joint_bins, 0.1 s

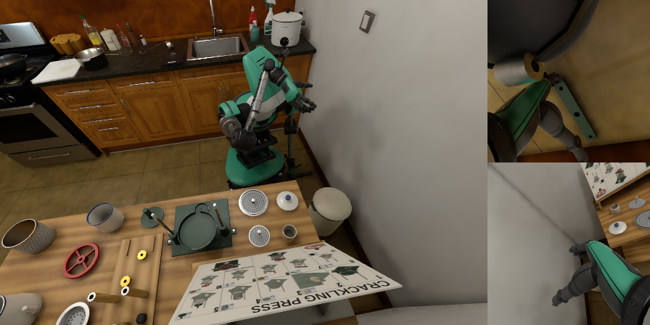R joints 132 10 -38 117 60 -116 149, 451 73 1102, 37 86 -37, 84 -47 -27, 96, tips 15 -12 123, 21 106 124, 4 106 125, -13 107 122, -28 104 102. L joints 21 13 -27 27 -29 -17 -39, 207 370 70, 13 77 -62, -1 63 78, 96, tips 15 36 106, 21 -130 107, 4 -132 107, -12 -130 104, -31 -125 83. Torso joints 17. Base. Camera 987 -494 1566, -58 24 -78, 45 89 -5

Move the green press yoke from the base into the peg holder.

128 128 128 128 128 128 128 255 128 128 128 128 128 128 128 128 128 128 128 128 128 128 128 128 128 128 128 128 128 128 255 128 128 128 128 128 128 128 128 128 128 128 128 128 128 128 128 129 131 128
